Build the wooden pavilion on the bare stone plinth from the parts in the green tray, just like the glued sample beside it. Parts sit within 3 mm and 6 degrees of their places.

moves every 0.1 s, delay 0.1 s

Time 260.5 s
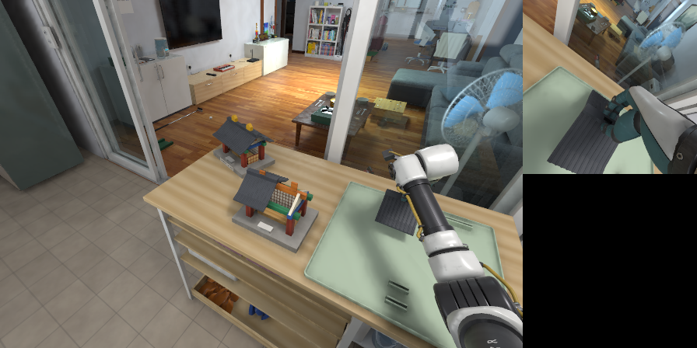C538 R605629386500600501554499584010t515532624i524558626m506558625r491540560l479540554e582608289

R451476486
R450475488r500501498l500501498
R450475490
R450475491
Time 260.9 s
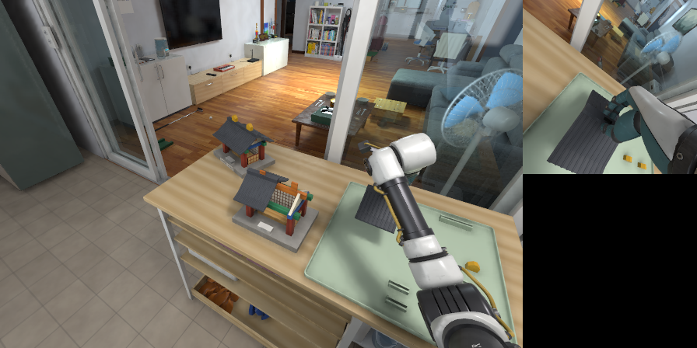C538 R587620382501600500554499584010t515532624i524558626m506558625r491540558l479541552e577611290

R449475492r499501499l500501499
R450476494
R449476496
R449475498500499500500r500501499
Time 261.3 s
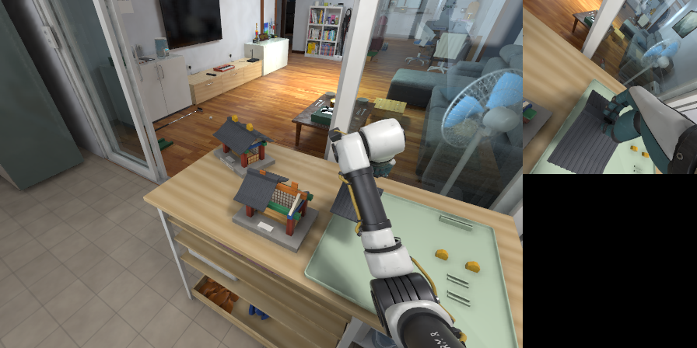C538 R563610379500600500554500584010t515532624i524558626m506558625r490541557l478542551e553615299

R450475499
R451476501
R450476503
R450477505
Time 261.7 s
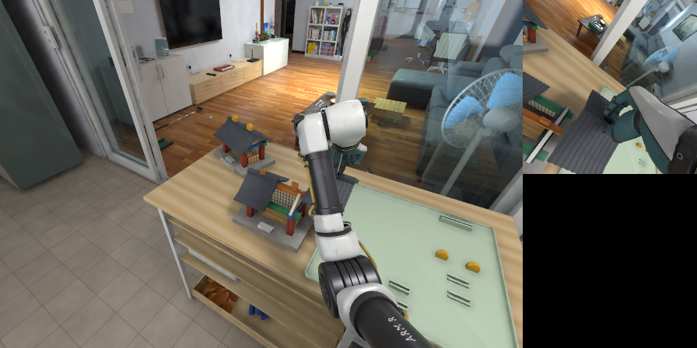C538 R543600380500600500553499585010t515532624i524558626m506558625r490542556l478542551e530609305

R452481506
R457494505
R466508504500499501500
R477520503
